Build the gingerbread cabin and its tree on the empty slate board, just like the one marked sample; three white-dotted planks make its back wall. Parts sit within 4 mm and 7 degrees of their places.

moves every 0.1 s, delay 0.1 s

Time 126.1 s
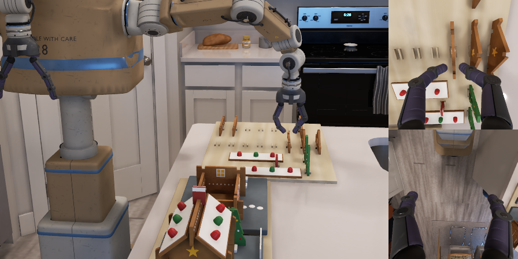C518 R389579578500600500599500485126t500426646i500574647e344499609 L576632654502599514599500484021t500519646i500482646e536528621

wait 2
L499503500
L499509500
L499514500
L499516501
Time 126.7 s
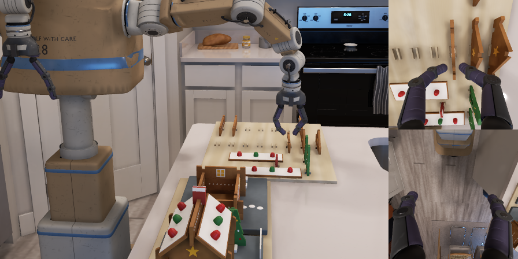C518 R389579578500600500599500485126t500426646i500574647e344499609 L576634653502599514599500484021t500519646i500482646e536529621

L499514501
L499510501
L499505502
hold
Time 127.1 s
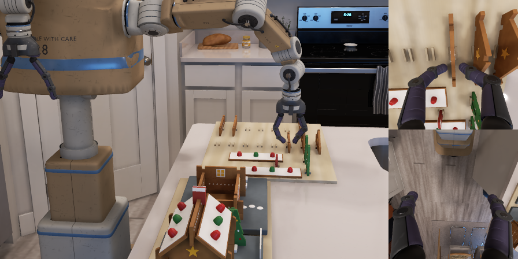C518 R389579578500600500599500485126t500426646i500574647e344499609 L576641653502599514599500484021t500519646i500482646e538532624

L499498501499499500500
hold
L499498501500500500500
hold
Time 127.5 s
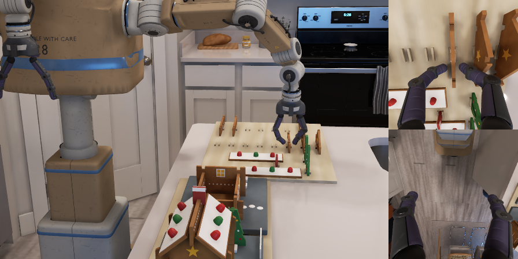C518 R389579578500600500599500485126t500426646i500574647e344499609 L576641653502599513599500485021t500519646i500482646e538533625

Lt500495500i500504501
hold
Lt500495500i500504500
Lt500495500i500506500
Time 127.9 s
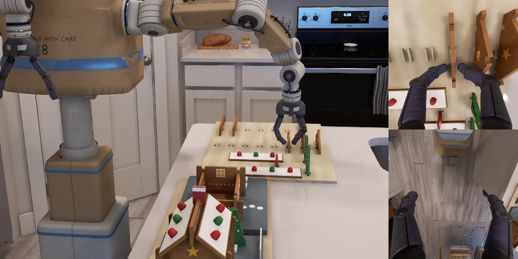C518 R389579578500600500599500485126t500426646i500574647e344499609 L576641653502599514599500485015t500515646i500484647e538533624

Lt500495500i500506500
Lt500495500i500505500
Li500506500
Lt500497498i500506497
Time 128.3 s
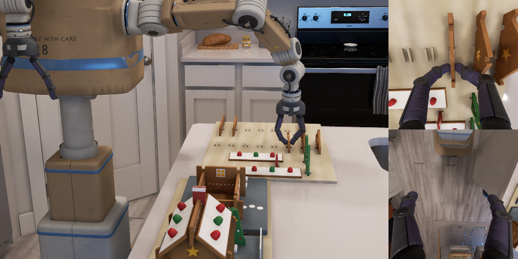C518 R389579578500600500599500485126t500426646i500574647e344499609 L576641653502599514599500485005t500510647i500489647e538533624

Lt500494497i500510495
Lt500491495i500514493
Li500513494
L499494502t500491496
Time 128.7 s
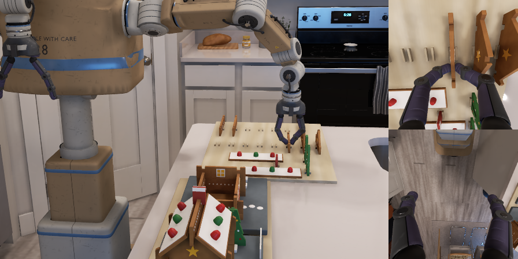C518 R389579578500600500599500485126t500426646i500574647e344499609 L576641653502599514599500485003t500509646i500490647e538533624

L499489501
L498486501
L498485501
L499485501
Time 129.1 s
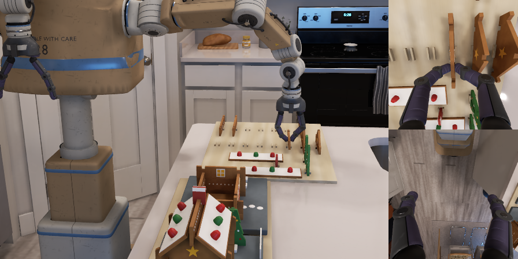C518 R389579578500600500599500485126t500426646i500574647e344499609 L576638653502599514599500485002t500509646i500490647e537531623

L499487501
L499492502
hold
hold
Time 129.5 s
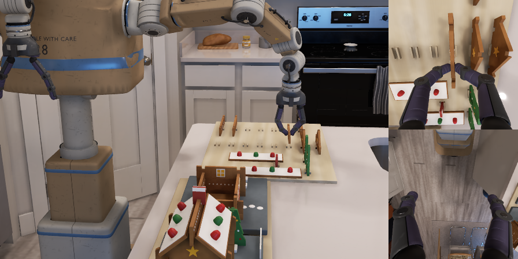C518 R389579578500600500599500485126t500426646i500574647e344499609 L576633653502599514599500485002t500509646i500490647e536529621

hold
L498490499500501500500
L496480496500502500500
L490472487500505500500
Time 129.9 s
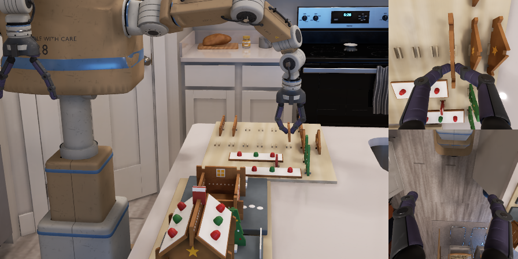C518 R389579578500600500599500485126t500426646i500574647e344499609 L576631653502599514599500483002t500509646i500490647e536528621

L482467476500509500500
L474466462500514501500
L467470451500518501500
L463475444501521501500e453479461
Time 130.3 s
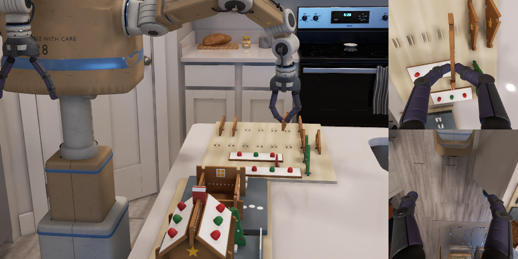C518 R389579578500600500599500485126t500426646i500574647e344499609 L568617639505599513594500467002t500509646i500490647e526519608

L462480443501521501500e450482466
L460484440501522501500e447487470
L460487441501522501500
L460489440501523501500
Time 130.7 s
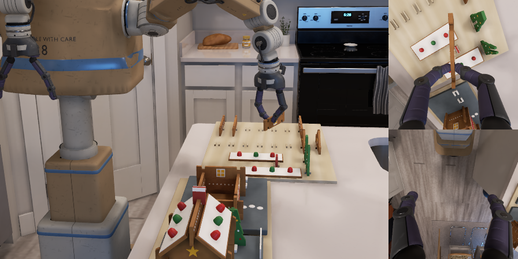C518 R389579578500600500599500485126t500426646i500574647e344499609 L552609611509599512579501438002t500509646i500490647e504510591

L461492441501522501500
L460494440500522501500
L461496441500522501500
L462497441500522501500
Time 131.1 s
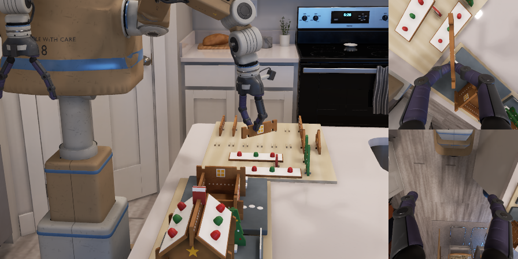C518 R389579578500600500599500485126t500426646i500574647e344499609 L536607583512599510553503415002t500509646i500490647e481509583

L461499441500522500500e475505497
L460501440500522500500
L461502442500522500500
L461506442500522500500
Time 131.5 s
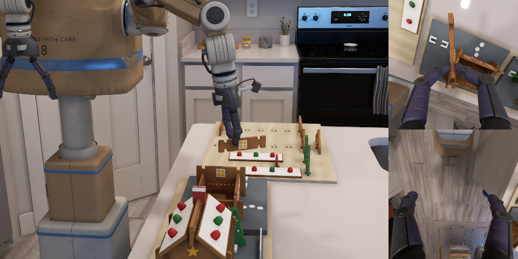C518 R389579578500600500599500485126t500426646i500574647e344499609 L520607556515599508521504402002t500509646i500490647e468512580

L463509444499521500500
L469512452499518500500
L477513464499514500500
L485513478498509501500
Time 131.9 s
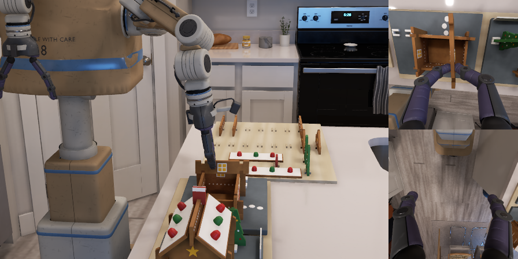C518 R389579577500600500599500485126t500426646i500574647e344499609 L506612531517598504492506400002t500509646i500490647e468521578

L492512489498504501500
L498507497499501500500
hold
hold
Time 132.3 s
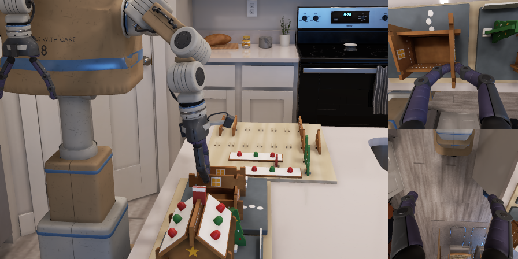C518 R389579578500600500599500485126t500426646i500574647e344499609 L503617526517599502486505401002t500509646i500490647e471527576

hold
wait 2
L499498503
L499498504
hold
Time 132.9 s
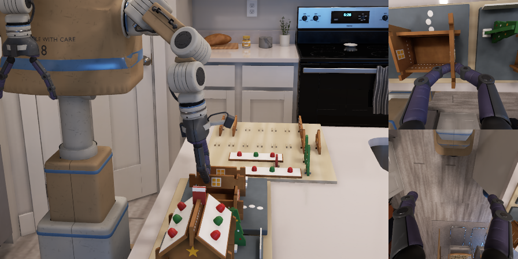C518 R389579578500600500599500485126t500426646i500574647e344499609 L503617526517599502486504401002t500509646i500490647e470527576

hold
hold
L499501503500500499500
L499503503
L498504503500501499500
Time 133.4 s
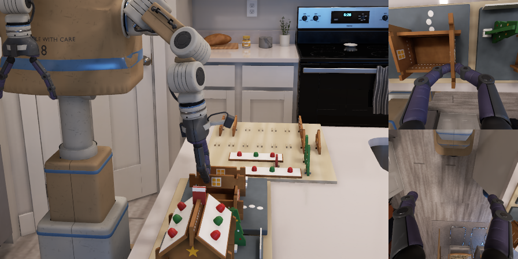C518 R389579578500600500599500485126t500426646i500574647e344499609 L503618527517598502486504401002t500509646i500490647e470527576

L498504503
L499504502500500499500
L499504502
L499505503
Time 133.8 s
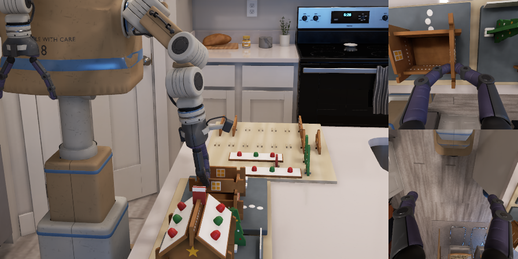C518 R389579578500600500599500485126t500426646i500574647e344499609 L503620527519598502485505401002t500509646i500490647e469529576

L499505503
L499504502
L499503502
L499504502
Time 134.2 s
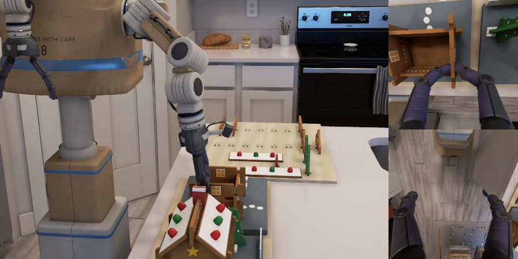C518 R389579578500600500599500485126t500426646i500574647e344499609 L503623527519598502485505401002t500509646i500490647e469531576

L499504502
hold
L499499503
hold
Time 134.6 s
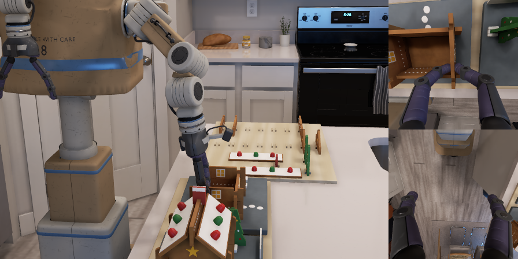C518 R389579578500600500599500485126t500426646i500574647e344499609 L503625527519598502485505401002t500509646i500490646e470533575

hold
Lt500494498i500510496
Lt500498499i500503499
Lt500501500i500499500
Lt500503500i500497500
Lt500505500i500495500
Lt500509500i500491500
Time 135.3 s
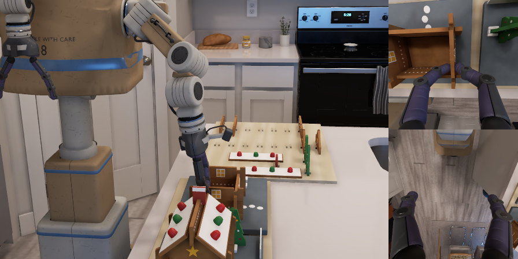C518 R389579578500600500599500485126t500426646i500574647e345499609 L503625527519598502485505401006t500511646i500488647e470533575

L499498502t500507500i500494500
hold
L499497502
L499490502
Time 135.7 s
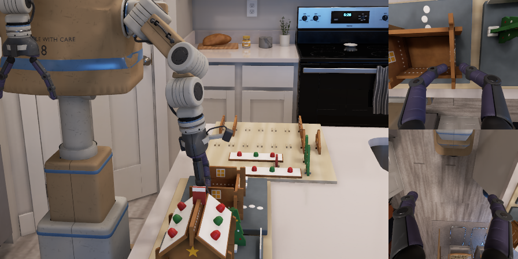C518 R389579578500600500599500485126t500426646i500574647e344499609 L503625527519598502485505401021t500519646i500482647e470533575

L500482504
L505479510500498500500
L512480517500495499500
L522482528500492498500
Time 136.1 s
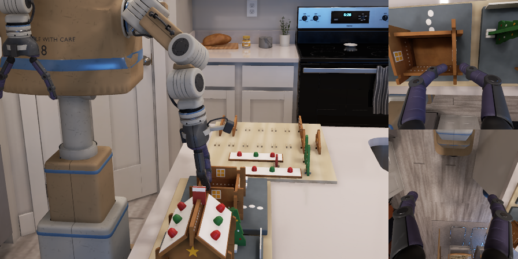C518 R389579578500600500599500485126t500426646i500574647e344499609 L504620528519598502487505401021t500519646i500481647e468528576

L532484538500489498500
L536487547500487497500
L539490555500485497500
L539491560500484497500
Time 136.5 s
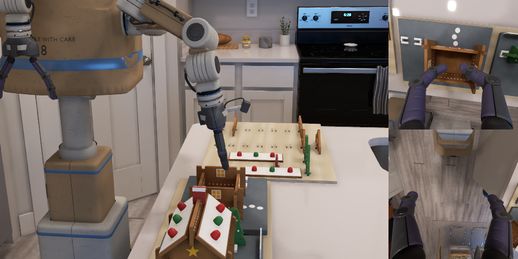C518 R389579578500600500599500485126t500426646i500574647e345499609 L517613544521598504502504400021t500519646i500481647e465521578

L536492562501485496500
L533494564501485496500
L530496565501485497500
L527497566501485497500
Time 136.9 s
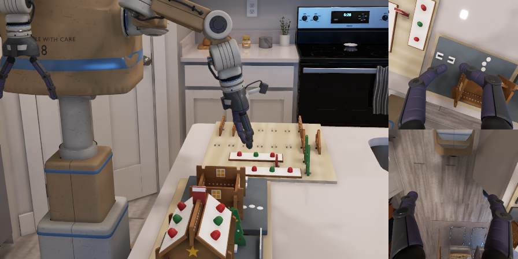C518 R389579578500600500599500485126t500426646i500574647e345499609 L533611571524597509526503403021t500519646i500481647e467518578

L525498568502484496500
L522498568502484497500
L519499569502484497500
L515500570502484497500
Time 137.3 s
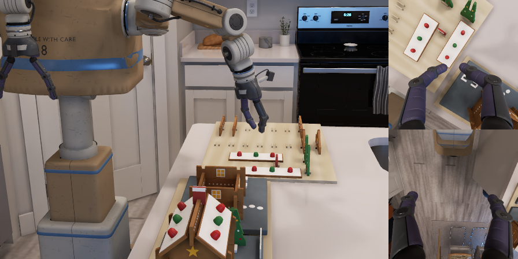C518 R389579578500600500599500485126t500426646i500574647e344499609 L543610601525595516548502412021t500519646i500481647e477519578

L512500571502485497500e538505506
L509501570502485497500e542506510
L507502570502484497500e544509513
L503504571503484497500e545511517
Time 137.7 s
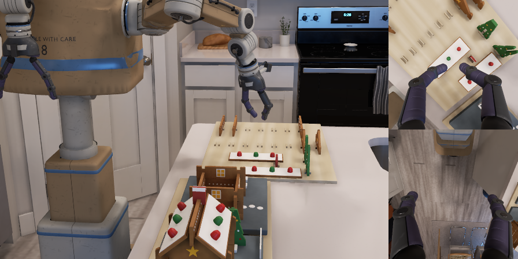C518 R389579578500600500599500485126t500426646i500574647e344499609 L548611632524594524568502426021t500519646i500481647e495522582

L500505570503484497500
L497506571503484497500
L495507571503483498500
L491509570503483498500
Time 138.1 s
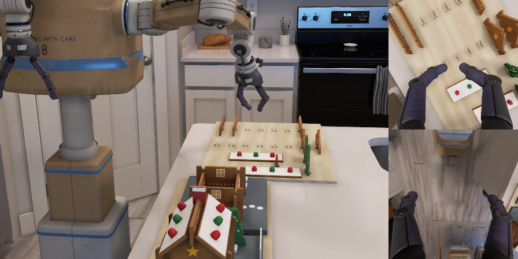C518 R389579578500600500599500485126t500426646i500574647e344499609 L548614659521592532582501443021t500519646i500481647e516527594

L488512568503483497500
L486517566503483497500
L485521560503485498500
L486524548503487499500
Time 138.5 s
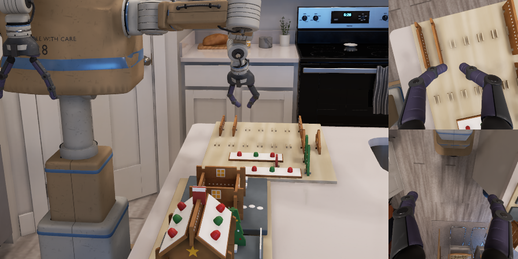C518 R389579578500600500599500485126t500426646i500574647e344499609 L542620693513590542595500469021t500519646i500481647e534535615

L489526535502490499500
L493523519501494499500
L496518508
L499509502
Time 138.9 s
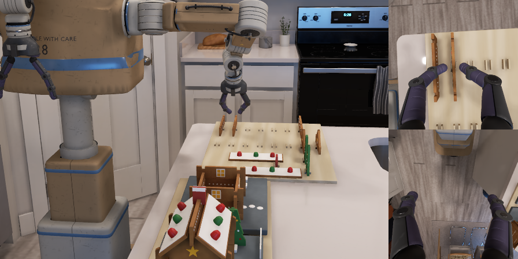C518 R389579578500600500599500485126t500426646i500574647e344499609 L536631709508589546599500484021t500519646i500481647e540540631

hold
hold
hold
hold
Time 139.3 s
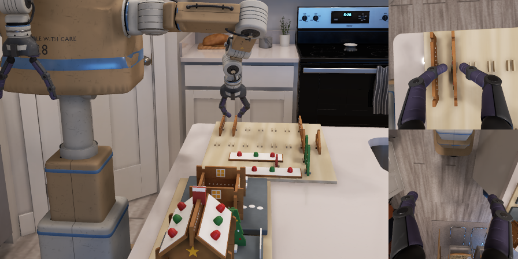C518 R389579578500600500599500485126t500426646i500574647e344499609 L536634710508588546599500484021t500519646i500481647e540540633

L499499500
hold
L499499500
hold
hold
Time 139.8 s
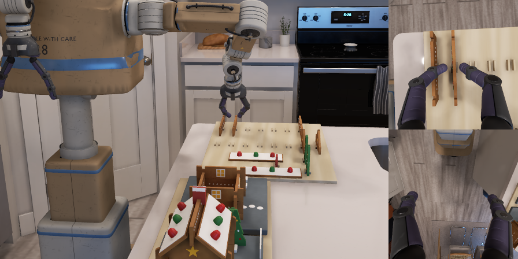C518 R389579578500600500599500485126t500426646i500574647e344499609 L536634709508588546599500484021t500519646i500481647e540540633

hold
L500503501500499500500
L500508501
L500511501
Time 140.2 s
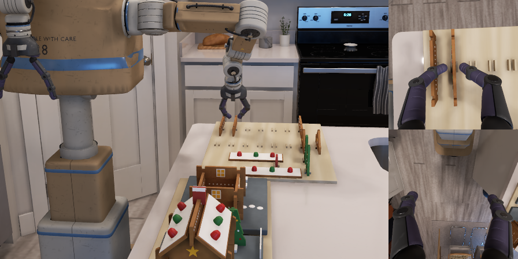C518 R389579578500600500599500485126t500426646i500574647e344499609 L536635709507588546599500485021t500519646i500481647e540540633

L500513501
L500512501
L499509501
L499504501
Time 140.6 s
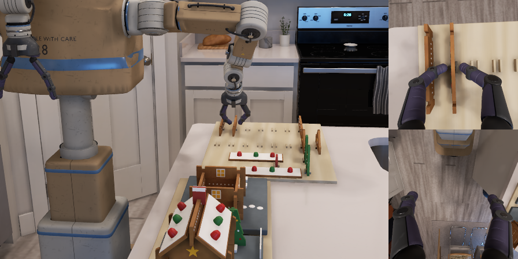C518 R389579578500600500599500485126t500426646i500574647e344499609 L537641709507588546599500485021t500519646i500481647e541541636

hold
L499499501
hold
Lt500495500i500505500
hold
Lt500495500i500505500
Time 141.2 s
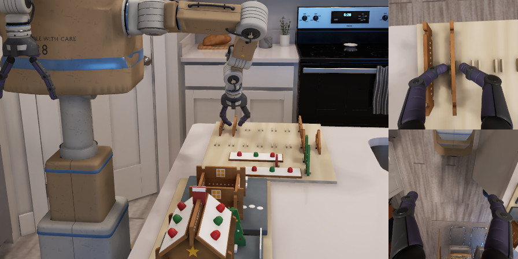C518 R389579578500600500599500485126t500426646i500574647e344499609 L537642709507588546599500485021t500519646i500481647e541542637

Lt500495500i500506500
Lt500495500i500505500
Lt500495500i500506500
Lt500498500i500506500
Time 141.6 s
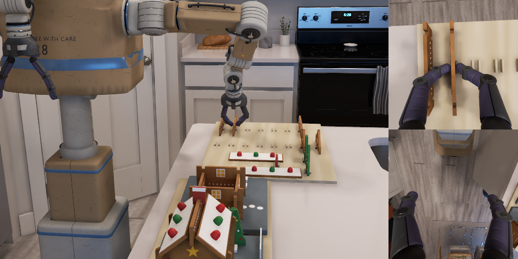C518 R389579578500600500599500485126t500426646i500574647e344499609 L537642709507588546599500485007t500512646i500488647e541542637

Lt500498499i500505498
Lt500494497i500509495
Lt500491495i500513493
L499498501t500491496i500512494
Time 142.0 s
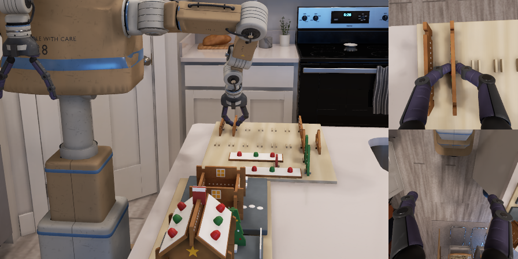C518 R389579578500600500599500485126t500426646i500574647e344499609 L537642709507588546599500485003t500511646i500491647e541542637

L499494501t500491496i500513494
L499490501
L499487501
L499484502
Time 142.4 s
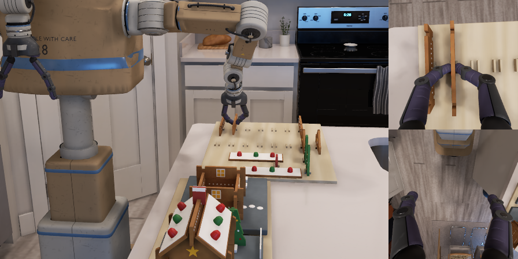C518 R389579578500600500599500485126t500426646i500574647e344499609 L537640709507588546599500485002t500510645i500491646e541541635

L499485502
L499488501
hold
hold
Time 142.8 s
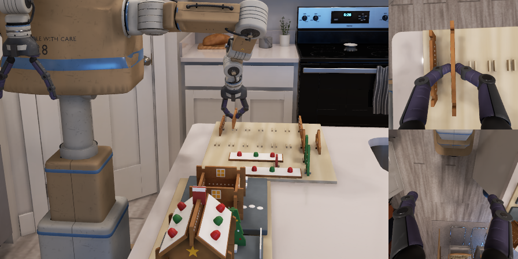C518 R389579578500600500599500485126t500426646i500574647e344499609 L536634709507588546599500485002t500510645i500491646e540540632

hold
hold
L501492496500504500500
L503486489500508500500
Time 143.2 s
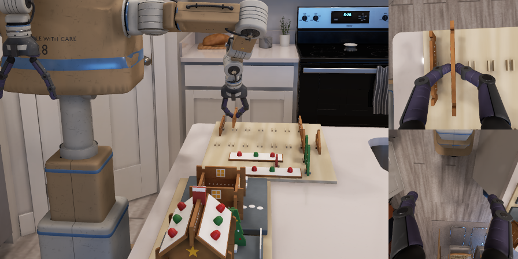C518 R389579578500600500599500485126t500426646i500574647e344499609 L537634709508588546599500484002t500510645i500491646e540540632

L506485478500514500500
L510485467500521500500
L512485456500527500500
L513487449500531500500
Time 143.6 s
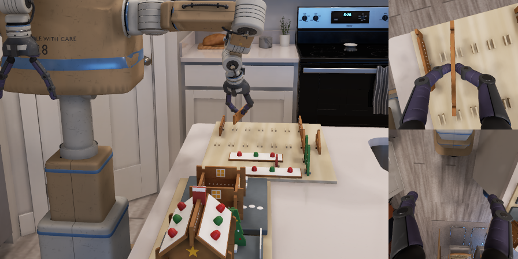C518 R389579578500600500599500485126t500426646i500574647e344499609 L541627696519588543591500459002t500510645i500491646e537537622

L512489444500533501500
L510489441499535501500
L508490439499535500500
L507491438499534500500
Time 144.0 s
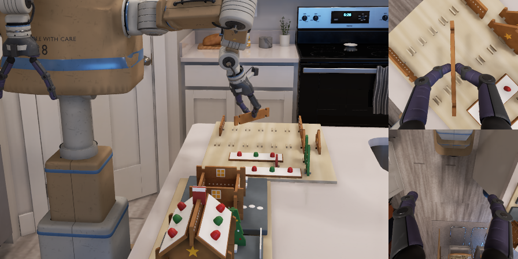C518 R389579578500600500599500485126t500426646i500574647e344499609 L548623670537588528559501419002t500510645i500491646e528531606

L504492437499534500500
L501492436500535500500
L499493434500535500500
L496493434499535500500
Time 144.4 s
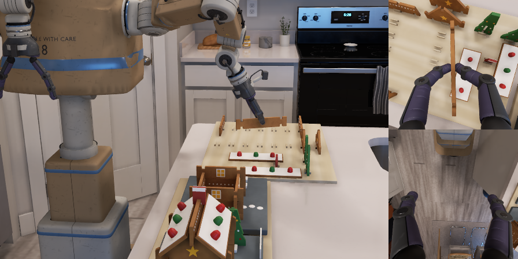C518 R389579578500600500599500485126t500426646i500574647e344499609 L551620641546588506510502401002t500510645i500491646e516523595

L493493433499535500500
L491493434499534500500e475483491
L487494433499535500500e476484493
L484494433500535500500e476487494
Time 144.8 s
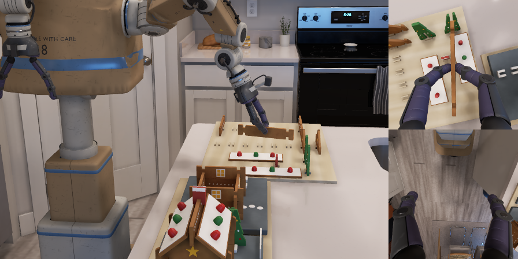C518 R389579578500600500599500485126t500426646i500574647e344499609 L549617610543588482458502409002t500510645i500491646e504516589

L481494434500535500500e477491494
L479493434499535500500
L476494437499534500500
L473494438499534500500
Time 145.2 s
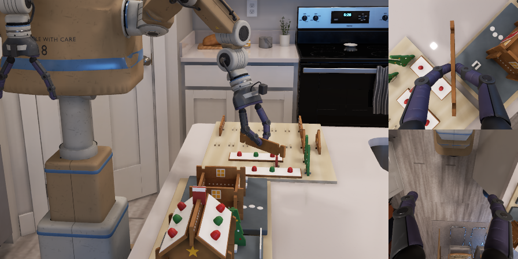C518 R389579578500600500599500485126t500426646i500574647e344499609 L542616579528589463418502443002t500510645i500491646e494511586

L471495440499534500500e489502496
L470495445500532500500e493505496
L472496453500529500500e495506496
L475496463499524500500
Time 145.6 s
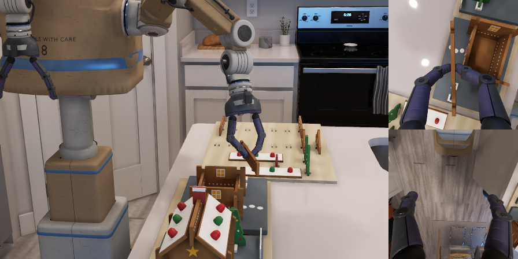C518 R389579578500600500599500485126t500426646i500574647e344499609 L530614552507589455401503490002t500510645i500491646e488512583

L482497475499516501500
L488498485499510501500
L494499494499505500500
hold
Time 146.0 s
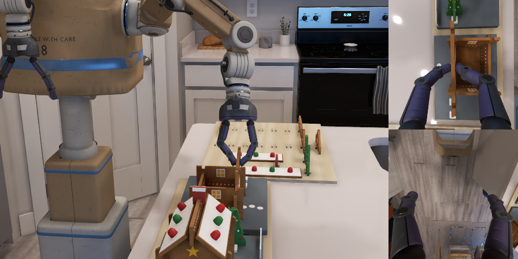C518 R389579578500600500599500485126t500426646i500574647e344499609 L523614541496589454401502513002t500510645i500491646e487514582

hold
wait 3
L499497502
hold
hold
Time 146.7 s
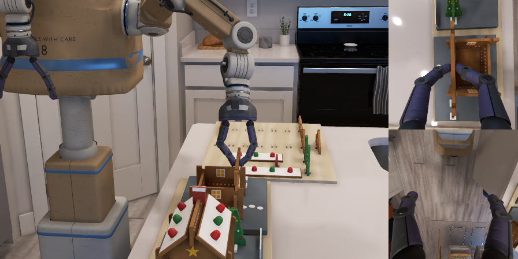C518 R389579578500600500599500485126t500426646i500574647e344499609 L523614541496588453401502513002t500510645i500491646e487514582

hold
L499501502
L498504502500500499500
L498504502
L499504502499500499500
